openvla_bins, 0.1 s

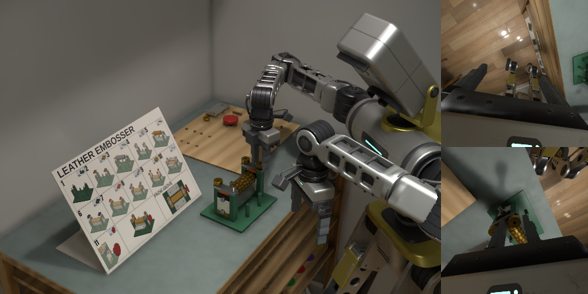R 116 45 1697, 1 86 51, 60 40 -69, 34. L 189 161 1252, 0 86 51, -32 -48 81, 110. Base. Camera 1045, -1 -86 -51

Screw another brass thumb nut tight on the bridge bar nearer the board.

128 128 128 128 108 116 80 128 128 128 128 128 128 255 128 128 128
